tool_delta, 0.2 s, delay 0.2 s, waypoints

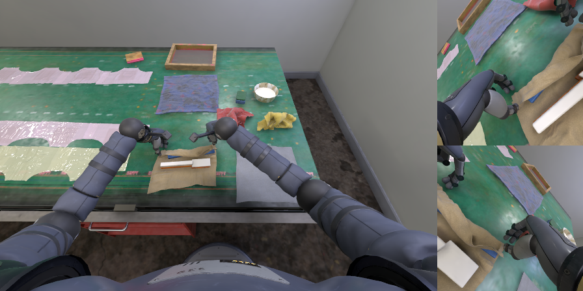R -24 617 455, 1 100 1, -32 -1 95, 6, tips 15 37 124, 25 57 126, 5 58 126, -10 41 63, -21 40 57. L -244 634 424, -3 98 -17, -13 -18 -98, 32, tips 15 -23 124, 24 -71 126, 6 -70 125, -10 -41 66, -21 -40 59. Base. Head 0 55. Camera 1505, 0 82 57, 100 0 0

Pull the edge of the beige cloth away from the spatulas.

R512495483500500491524t500488500i500512500m500511500r500500503l501500501 L500501500500500501500t500500500i500500500m500500500l500500500 B500500500
